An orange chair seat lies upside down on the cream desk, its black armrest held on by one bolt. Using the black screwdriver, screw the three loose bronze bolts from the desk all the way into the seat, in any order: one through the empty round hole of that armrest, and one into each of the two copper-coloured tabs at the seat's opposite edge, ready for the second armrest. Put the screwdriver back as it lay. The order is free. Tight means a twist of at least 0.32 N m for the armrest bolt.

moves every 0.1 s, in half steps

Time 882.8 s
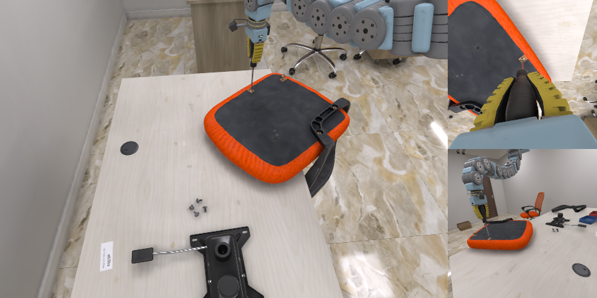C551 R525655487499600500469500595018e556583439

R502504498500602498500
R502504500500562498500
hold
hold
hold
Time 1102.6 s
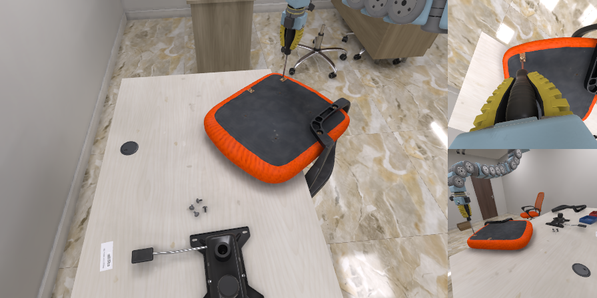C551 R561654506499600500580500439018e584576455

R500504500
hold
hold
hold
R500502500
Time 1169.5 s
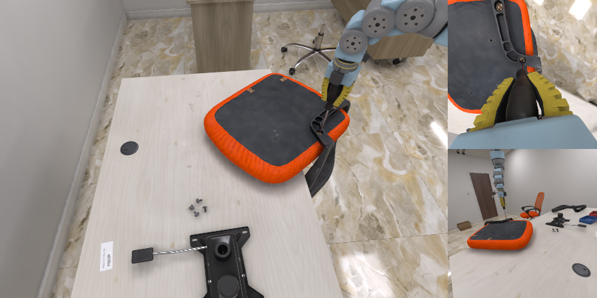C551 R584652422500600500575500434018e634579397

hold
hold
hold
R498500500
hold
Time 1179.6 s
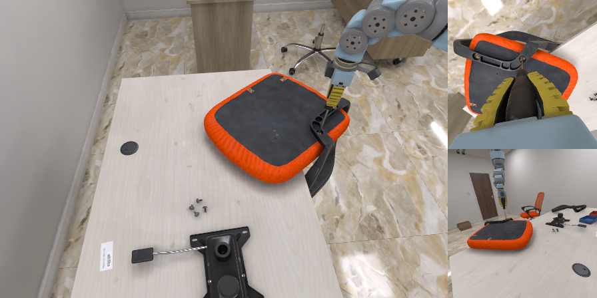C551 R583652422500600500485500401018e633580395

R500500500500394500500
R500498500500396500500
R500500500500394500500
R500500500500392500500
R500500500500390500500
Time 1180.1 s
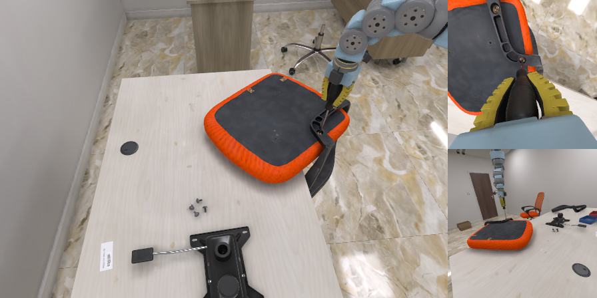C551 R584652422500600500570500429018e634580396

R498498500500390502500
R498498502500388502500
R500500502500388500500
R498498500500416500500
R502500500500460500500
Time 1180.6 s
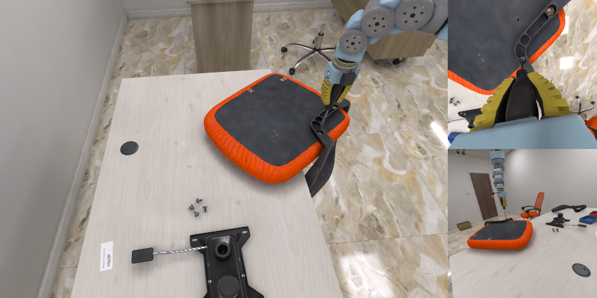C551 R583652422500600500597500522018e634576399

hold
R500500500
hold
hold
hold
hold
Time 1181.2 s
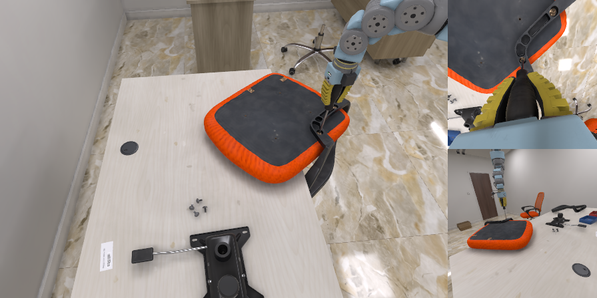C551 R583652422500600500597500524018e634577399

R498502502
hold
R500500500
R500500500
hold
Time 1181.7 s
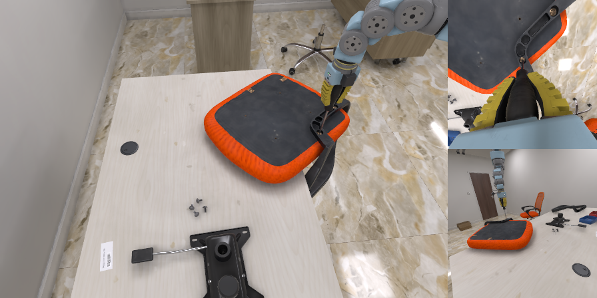C551 R583653422500600500597500524018e634576399

hold
hold
R500502500
R500506500500504500500
R500504500500526500500
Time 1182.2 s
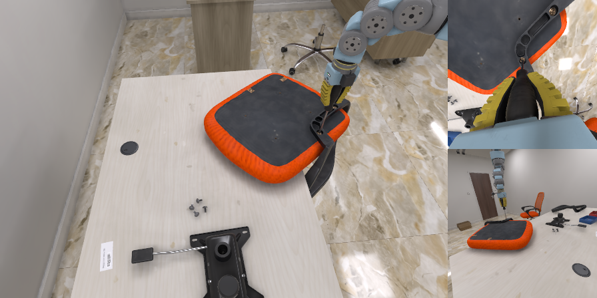C551 R583653422500600500597500522018e634576399

R500504500500550502500
R500504500502560502500
R500504500502562500500
R500504500502564500500
R500504500502564502500
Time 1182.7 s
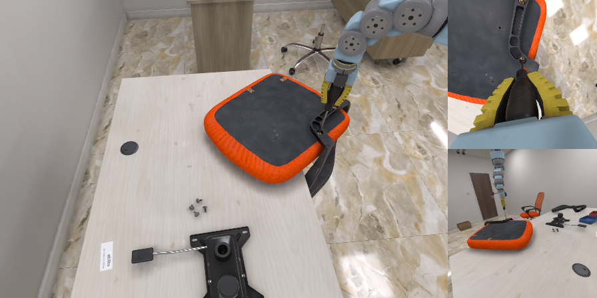C551 R583653422500600500593500463018e634578398

R500504500502564502500
R500504500500562502500
R500504500500562500500
R500504500502564500500
R500504500502564502500
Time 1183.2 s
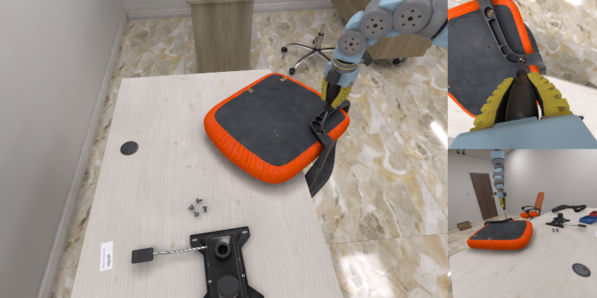C551 R583653422500600500555500417018e633579397

R500504500502560502500
R500504502500546500500
R500504500500530500500
R500504500502522502500
R500504500502522502500
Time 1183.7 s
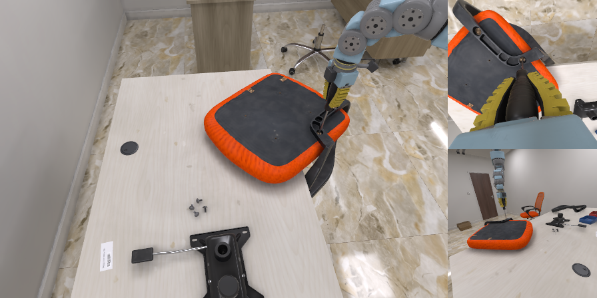C551 R583653422500600499524499403018e633580396

R500504500502522500500
R500504500502524500500
R500504500502538502500
R502504502500554502500
R500504502500562502500
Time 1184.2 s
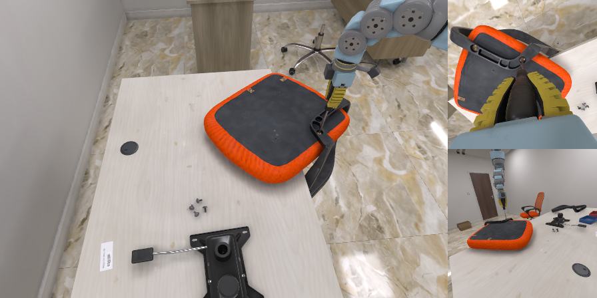C551 R584653423500600499486499401018e633580396

R500504500502564500500
R500504498502564500500
R500504500502562502500
R500504502502562502500
R500504500502564500500
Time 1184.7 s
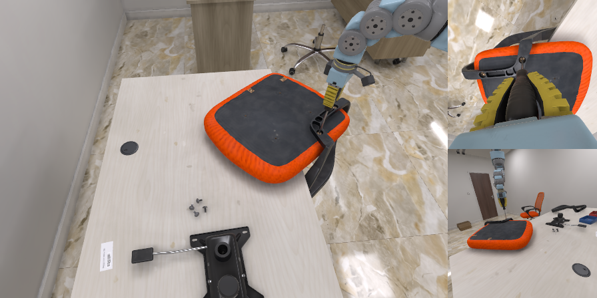C551 R583653422500600499433500426018e633580395

R500504502502564500500
R502504500502564502500
R502504500502564502500
R500504500502562500500
R500504502500564500500
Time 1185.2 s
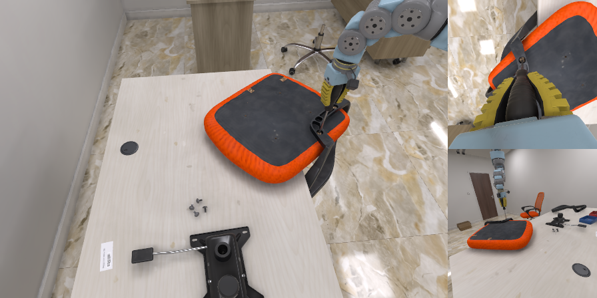C551 R583653422500600499404500471018e632579394

R502504500502564500500
R502504498502562500500
R500504500502564500500
R502504500502564500500
R502504500502564500500
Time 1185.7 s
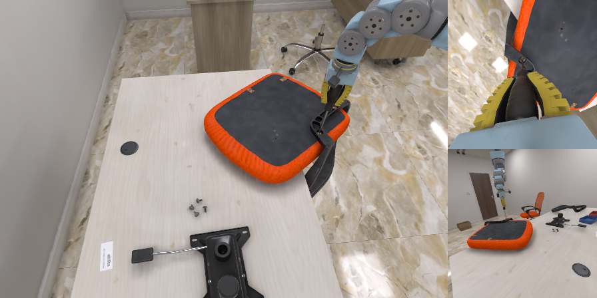C551 R583653422500600499407500537018e631578393

R502504500502562500500
R502504500502562500500
R502504500502564500500
R502504500502564500500
R502504498502562500500
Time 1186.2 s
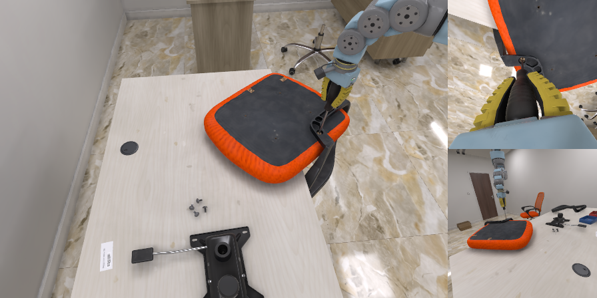C551 R583653422500600499445500583018e630574392

R502504498502562500500
R500504500502562500500
R500504498502558500500
R502504498502536500500
hold
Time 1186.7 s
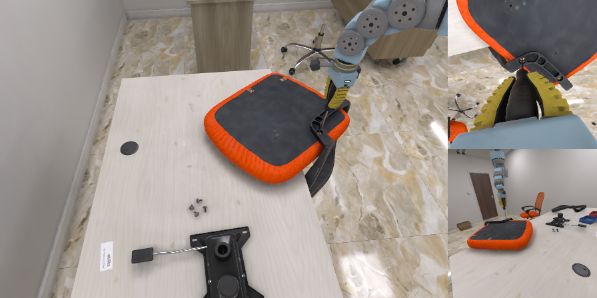C551 R583653422500600500487500599018e627567391

hold
R500502502
R498500504500492500500
R499500506500456500500
R498500504502416500500e514542502
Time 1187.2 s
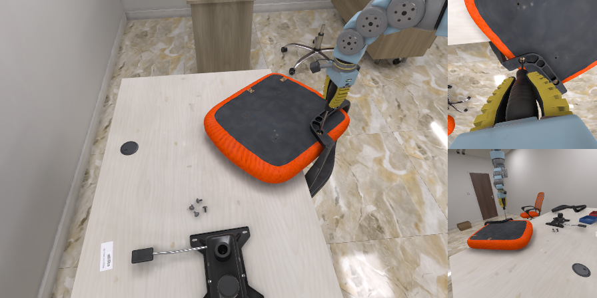C551 R583653422500600499474501596018e627568392

R500500504502398502500
R500500504502394502500
R500500504502394502500
R498500502502394502500
R498500502502394502500
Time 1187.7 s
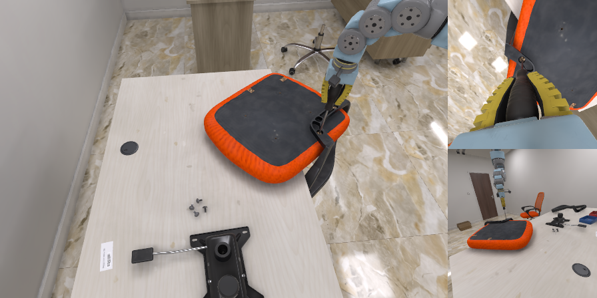C551 R583653423500600499405500530018e631577394

R498500504502396502500
R500500504502396502500
R500498504502394502500
R498498504502394502500
R496498502502394500500
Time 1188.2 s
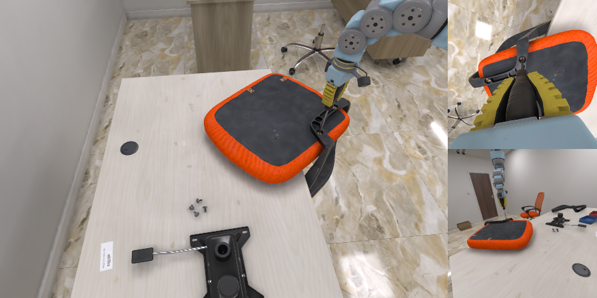C551 R583653423500600499423499436018e633579396

R498498502502394500500
R498498502502396502500
R498496504502396502500
R498496502502396502500
R498496502502396502500
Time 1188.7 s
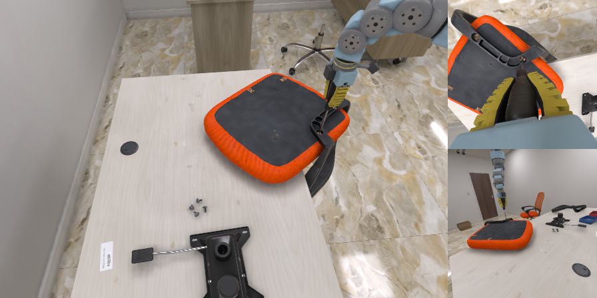C551 R583652423500600499523499403018e633579397

R498496502502396502500
R498496502502396502500
R498496502502396502500
R498496502502396500500
R498496502502396500500
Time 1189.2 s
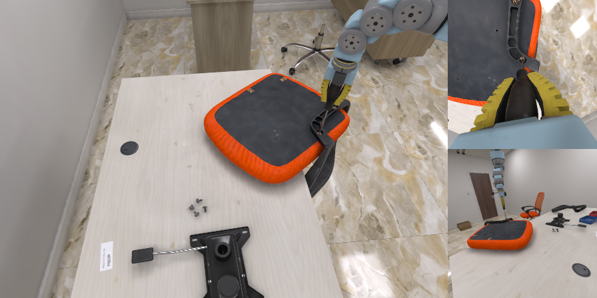C551 R583652423500600499595499468018e633576399

R498496502502394502500e505482511
R500496502502402502500
R500496502502440502500
hold
hold
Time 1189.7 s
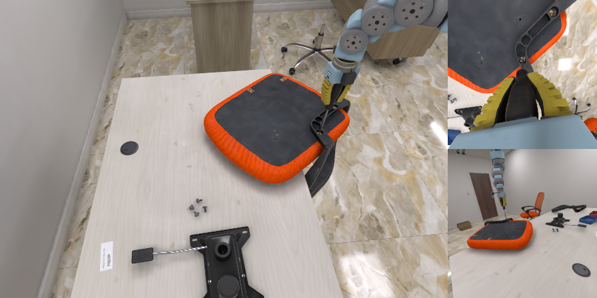C551 R583651423500600500597500524018e634572402

hold
hold
hold
R500498500
R500492500
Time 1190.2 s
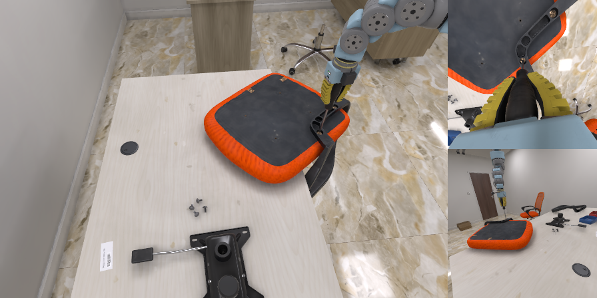C551 R583652423500600500597500524018e634572401

R500486498
R499486492
R503492490
R503498492
hold
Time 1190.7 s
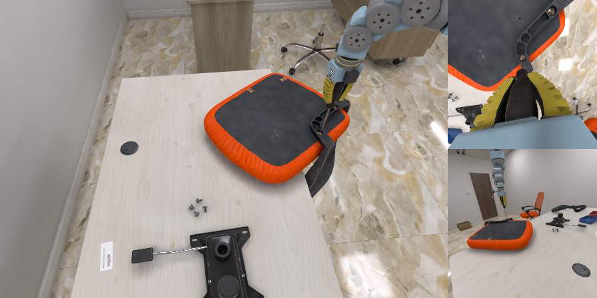C551 R584649421500600500597500524018e636574399

hold
hold
R498500502500508500500
R498500504500518500500
R498500504500522500500
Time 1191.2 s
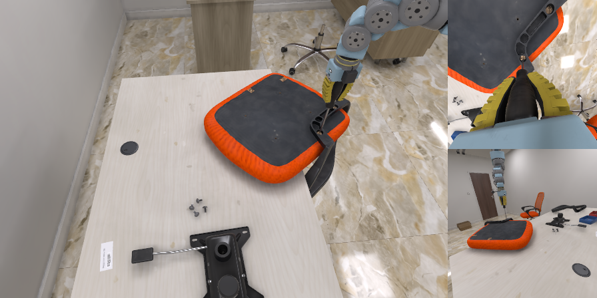C551 R583649422500600500599500515018e635574400

R500502504500520500500
R498500502500512500500
R500500500
hold
hold
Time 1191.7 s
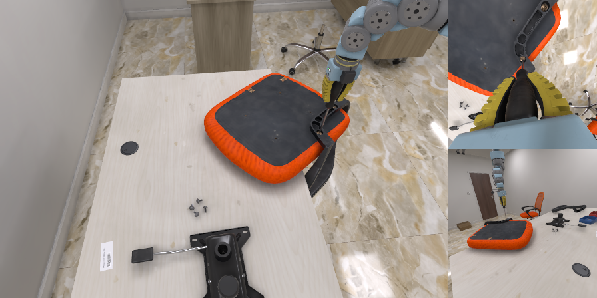C551 R583649422500600500600500508018e635574399

hold
R500502502
R500506502
R500506500
hold
R500504500
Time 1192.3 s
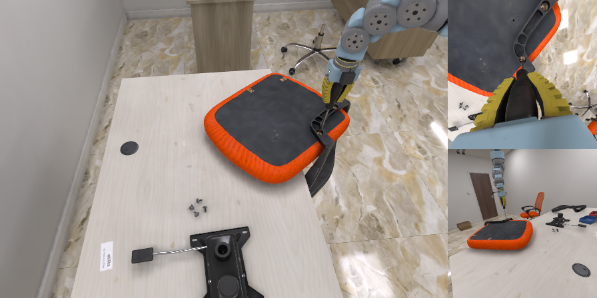C551 R583651422500600500600500508018e635575400

R500504500
R500504500
R500504500
R500504500
R500504500
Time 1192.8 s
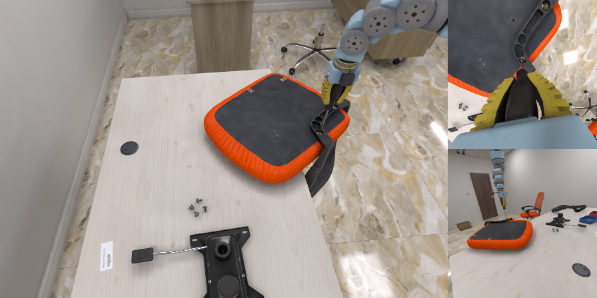C551 R583652422500600500600500508018e635575400

R500506500
R500500500
hold
hold
hold
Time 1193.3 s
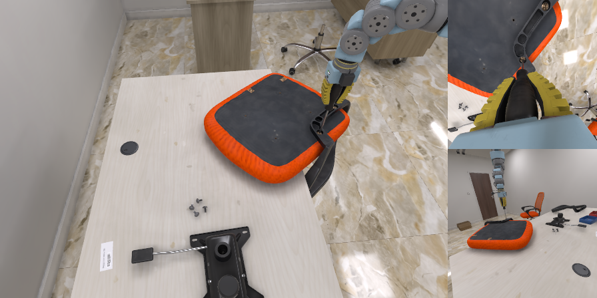C551 R583652422500600500600500508018e635575400

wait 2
R500498502
hold
R500498502
R500500502
hold
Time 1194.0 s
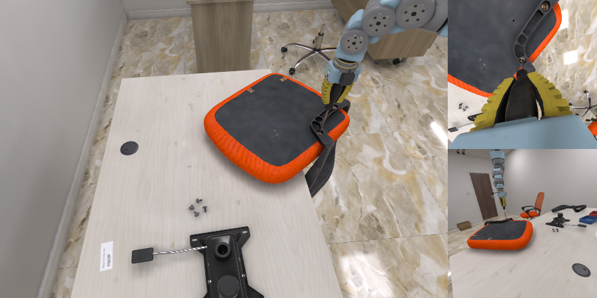C551 R583652422500600500600500508018e635574400

R500500500
hold
hold
R500500498
R500498496
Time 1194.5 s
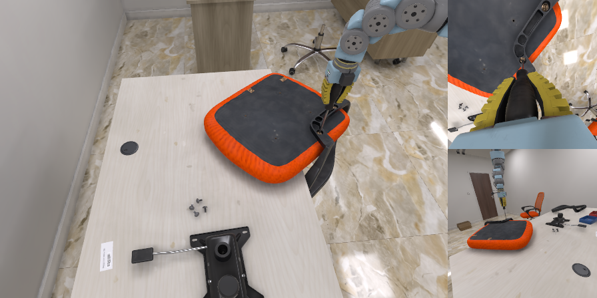C551 R583652422500600500600500508018e635575400

hold
hold
R498500500
hold
hold
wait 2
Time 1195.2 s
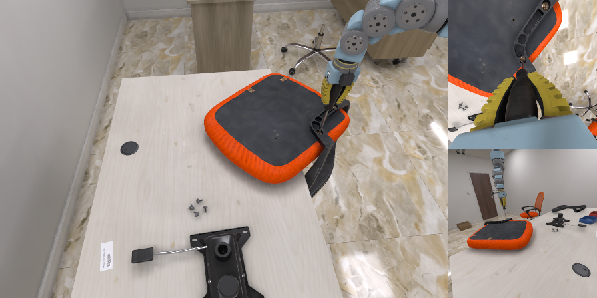C551 R583652422500600500600500508018e635575400

R500498502
hold
R500500502500504500500
R500502500500516500500
R500500500500520500500
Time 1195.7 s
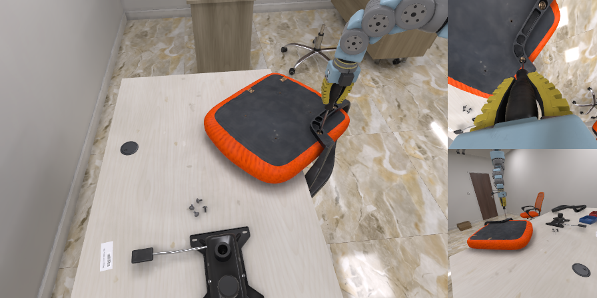C551 R583652422500600500600500500018e635575400

R500500500500488500500
R500500502500458500500
R502500502500480500500
R502500500500512500500
R500500498500516500500
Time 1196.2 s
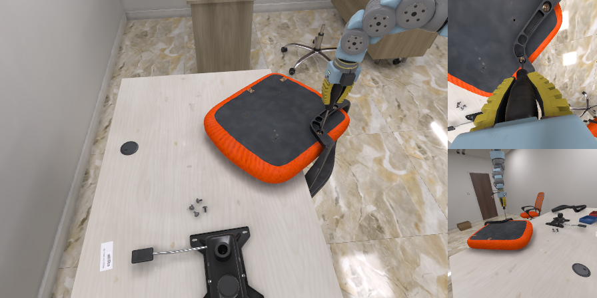C551 R584652422500600500600500509018e635574400

hold
R500500500
hold
hold
R500498500
hold
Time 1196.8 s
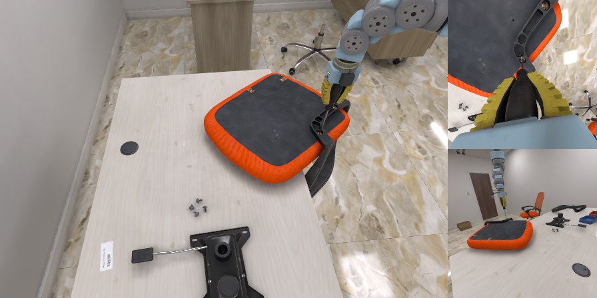C551 R583652422500600500600500507018e635574400

R498498502
hold
R498500500
R498500498500502500500
R500500500500514500500
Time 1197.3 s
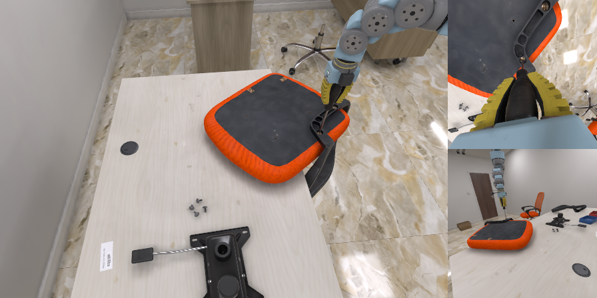C551 R583652422500600500600500507018e634573400

R500500500500520500500
R500500500500490500500
R500500500500460500500
R502500502500480500500
R500500502500512500500
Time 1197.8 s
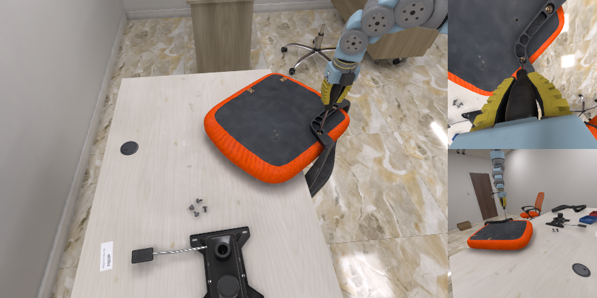C551 R583652422500600500599500514018e634573401

R498500500500516500500
hold
R500500500
hold
hold
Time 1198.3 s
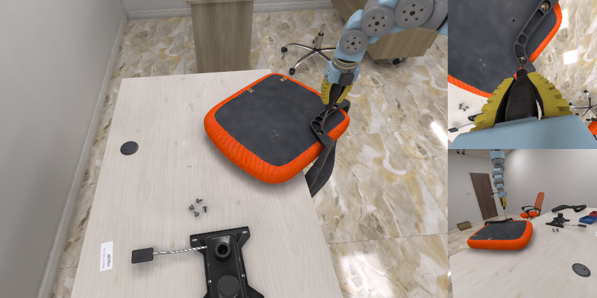C551 R583652422500600500600500507018e634573401

R502498498
hold
R502500498
hold
R500502498
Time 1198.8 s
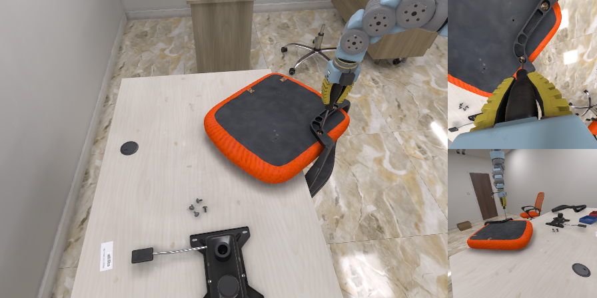C551 R583652422500600500600500507018e635574400

R500502498500502500500
R500500500500514500500
R500500500500520500500
R500500500500490500500
R500500500500458500500
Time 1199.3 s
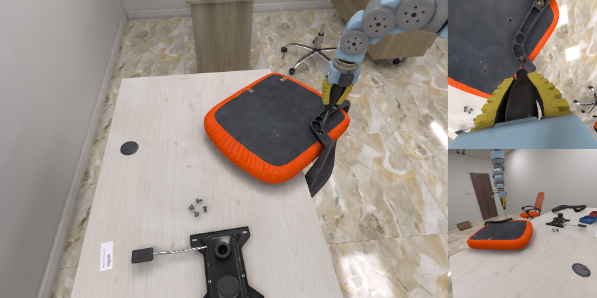C551 R583652422500600500600500504018e635575400

R500500502500478500500
R502500500500512500500
R500500500500518500500
hold
hold
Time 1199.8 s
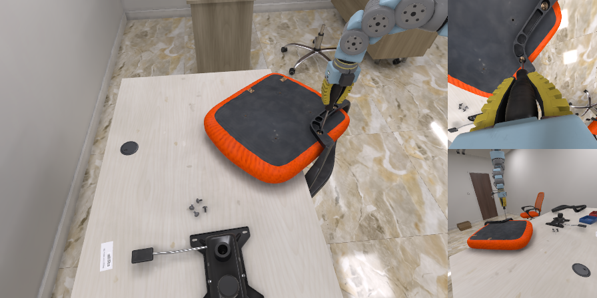C551 R583652422500600500600500507018e634574400

hold
R500496500500492500500
R500496500500486500500e502502498
R500496502500490500500
R498500500
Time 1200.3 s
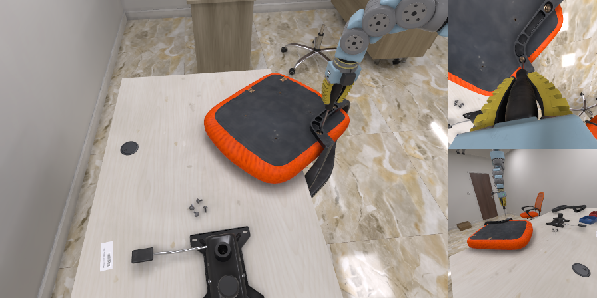C551 R584651422500600500599500514018e635574400

hold
hold
hold
R500498502
hold
hold
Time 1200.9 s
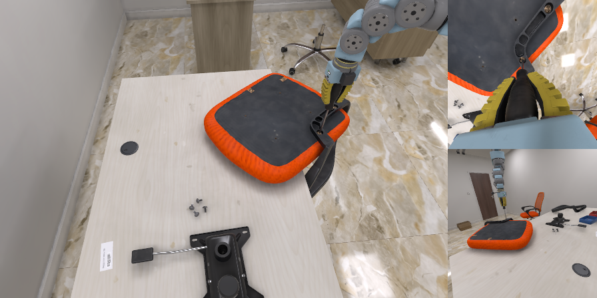C551 R583651422500600500599500514018e634574400

R498500500
hold
R498500500
R498502500
hold
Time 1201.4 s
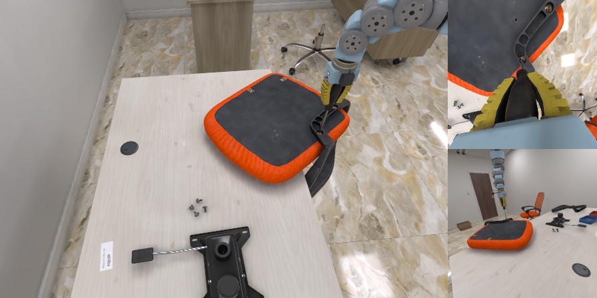C551 R583652422500600500599500514018e634573401

hold
hold
R502498502
hold
hold
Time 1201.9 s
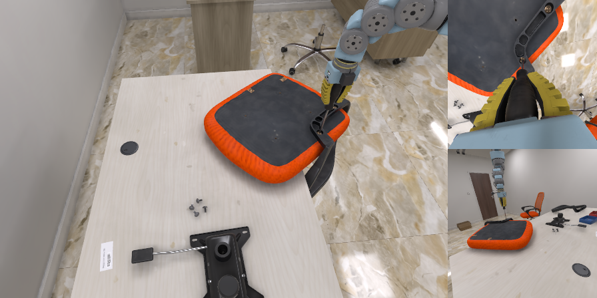C551 R583652422500600500599500514018e634573401

R498500500
hold
R500500500
hold
hold
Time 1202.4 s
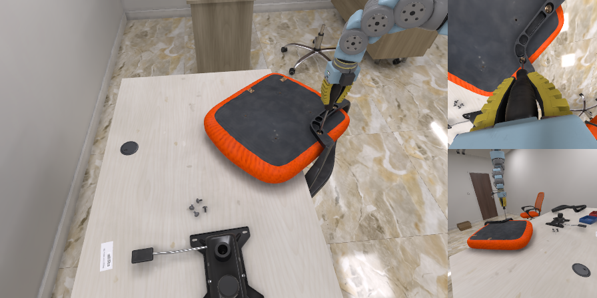C551 R583652422500600500599500514018e634573401

R500500500500514500500
R500502500500524500500
R500502500500504500500
R500502500500478500500
R500502500500468500500
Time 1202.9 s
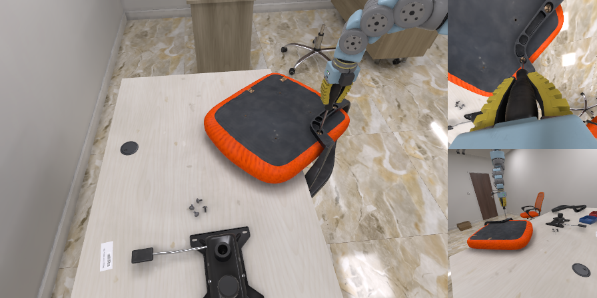C551 R583652422500600500599500515018e634573401

R502502500500472500500
R502502500500496500500
R502502500500518500500
R500502498500516500500
hold
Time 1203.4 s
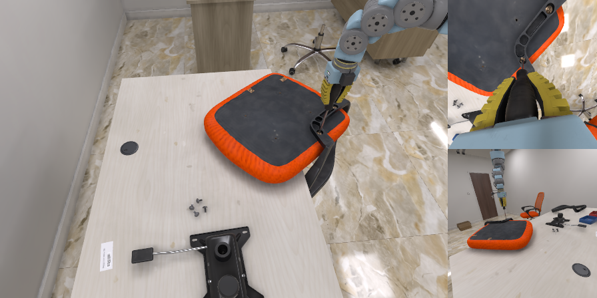C551 R583652422500600500599500515018e634573401

hold
R500500498
hold
R500500496
hold
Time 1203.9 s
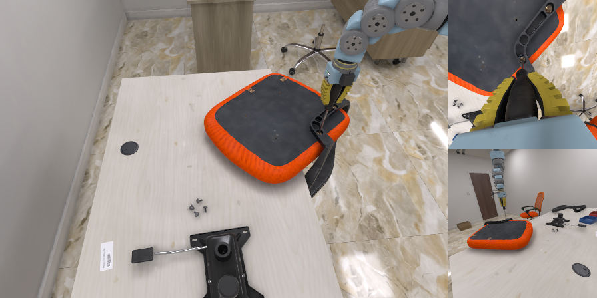C551 R583652422500600500599500515018e634573400

hold
R500500500500504500500
R500502500500516500500
R500502500500520500500
R500502500500488500500
